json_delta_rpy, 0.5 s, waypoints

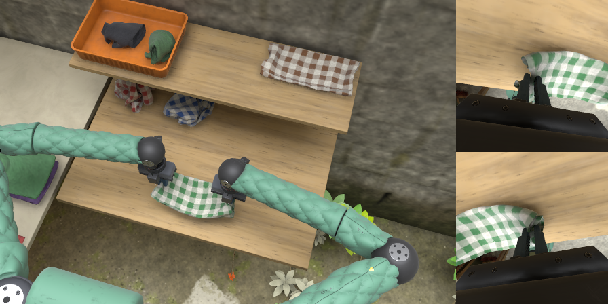R 617 -141 113, 1 7 -100, 0 -100 -7, 11. L 616 85 113, 0 -7 -100, 0 -100 7, 11. Base. Camera -19 -317 1705, 45 12 -89, 28 -96 1

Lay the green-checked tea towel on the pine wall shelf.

{"right": {"position": {"x": 55.6, "y": -12.8, "z": 183.2}, "rotation": {"roll": 0.2, "pitch": -0.1, "yaw": 0.0}, "grip": 0.05}, "left": {"position": {"x": 54.5, "y": -2.3, "z": 183.8}, "rotation": {"roll": 3.0, "pitch": -0.5, "yaw": 0.2}, "grip": 0.06}}
